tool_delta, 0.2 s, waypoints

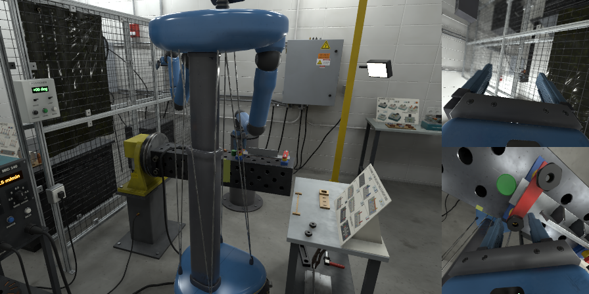R 133 565 1695, 0 100 0, 91 0 41, 53. L -400 59 1968, -42 42 80, -89 0 -46, 94. Base. Camera 791, 0 31 95, 100 -1 0

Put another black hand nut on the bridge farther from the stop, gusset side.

R492505478500500500506 L500500500 B500500500
